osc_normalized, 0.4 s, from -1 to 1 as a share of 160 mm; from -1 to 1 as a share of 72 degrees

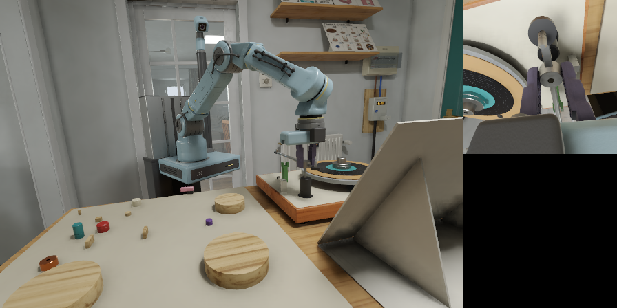R 691 -19 146, 0 0 -100, -50 -87 0, 23. Base. Camera 968 -548 287, -73 65 -19, 67 74 -5

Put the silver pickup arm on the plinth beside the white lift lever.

[0.000, 0.000, -0.061, 0.000, 0.000, -0.004, 1.00, 0.000, 0.000, 0.000]
